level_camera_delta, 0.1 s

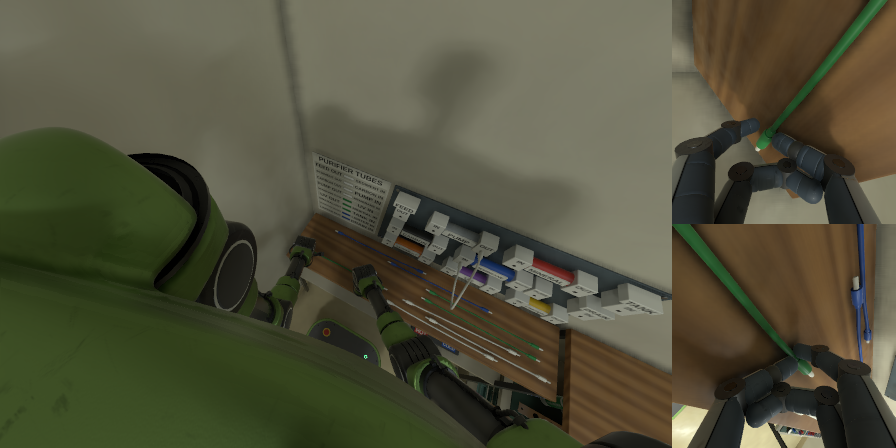R 182 1029 252, 57 80 17, 70 -59 41, 0, tips 0 5 138, 12 18 147, -12 -20 98. L -155 1028 433, -16 80 58, 1 59 -81, 0, tips 0 -4 139, 12 -34 146, -12 20 98. Base. Camera 1795, 0 87 49, 100 0 0

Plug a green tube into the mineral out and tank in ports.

R500501500500500500500t500515490i500473487m500498499 L500502500500500500500t500504502i500500500m500501500 B500500500
